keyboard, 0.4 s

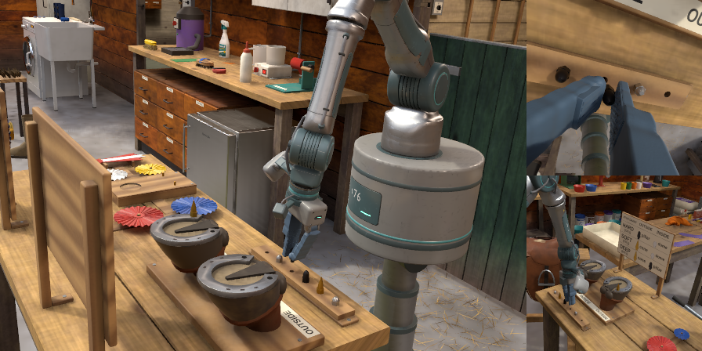R 93 576 1133, -9 99 14, -54 -16 83, 11. Base. Camera 622, 2 34 94, 100 -5 0

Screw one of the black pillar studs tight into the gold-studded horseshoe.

> a18 r89 s9 x11
